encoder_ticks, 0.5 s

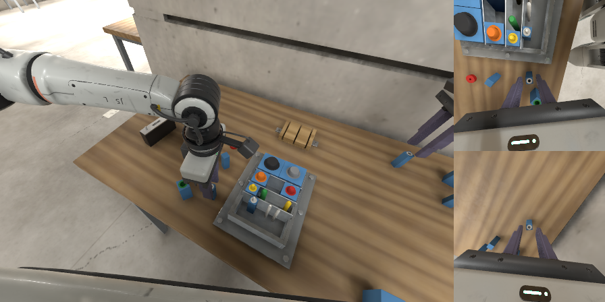R joints 88 60 -86 65 -92 91 -82, 524 -495 91, 0 0 -100, 100 -5 0, 36. L joints 94 27 -99 116 -90 82 -11, 362 69 62, 0 0 -100, -99 17 0, 37. Torso joints 373. Base. Head 5 52. Camera 145 7 486, 62 6 -78, 10 -100 0
3049,2729,1065,2782,1004,3086,1110,36,3114,2359,921,3367,1021,2978,1921,37,373,0,0,2048,2110,2634

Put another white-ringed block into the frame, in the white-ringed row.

3049,2729,1065,2782,1004,3087,1110,36,3114,2359,921,3367,1022,2979,1921,16,373,0,0,2048,2110,2634
